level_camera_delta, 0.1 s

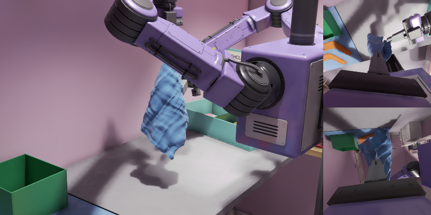R 52 366 1354, -34 39 -85, 93 0 -37, 2. L 10 224 1306, 0 100 0, 90 0 44, 2. Base. Camera 625, 1 29 96, 100 -2 0

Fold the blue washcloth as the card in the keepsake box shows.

R502499502502502499498 L501500499500478500498 B500500500
